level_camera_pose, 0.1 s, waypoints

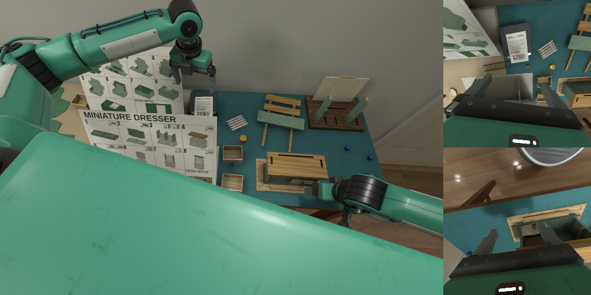R 334 666 182, 2 96 27, -100 0 7, 90. L -87 493 495, 0 100 0, 95 0 -32, 110. Base. Camera 753, 0 88 47, 100 0 0
R584666295502596527400500507090 L478623374500600500595500468110 B500500500

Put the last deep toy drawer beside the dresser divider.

R578655299502596528400500507090 B500500499
